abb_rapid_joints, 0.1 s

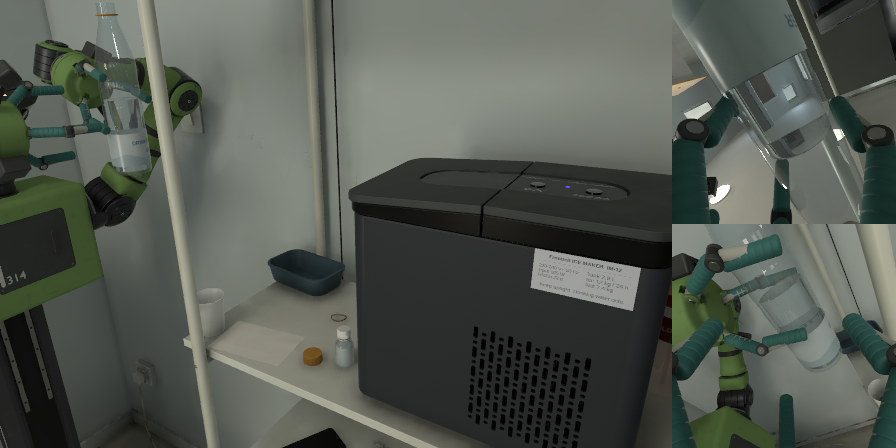R joints 145 49 -113 104 18 40 -67, 393 -2 409, 2 100 -5, 100 -2 0, 102. L joints 152 33 -83 113 80 -86 77, 421 53 436, 96 -14 -24, 15 99 0, 82. Torso joints 634. Camera 1162 -434 530, -53 77 -35, 83 56 -4
T_ROB_R: MoveAbsJ [145.1,49.5,-112.9,104.0,18.1,39.9,-67.2], vmax, fine, tool0;
T_ROB_R: g_MoveTo 101.9;
T_ROB_L: MoveAbsJ [151.7,33.1,-83.2,113.4,80.3,-85.7,77.5], vmax, fine, tool0;
T_ROB_L: g_MoveTo 82.0;
Set_torso [634.0];

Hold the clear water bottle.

T_ROB_R: MoveAbsJ [144.9,49.7,-112.7,104.2,18.3,39.6,-67.4], vmax, fine, tool0;
T_ROB_R: g_MoveTo 102.0;
T_ROB_L: MoveAbsJ [151.7,33.1,-82.9,113.1,80.6,-85.6,76.9], vmax, fine, tool0;
T_ROB_L: g_MoveTo 76.5;
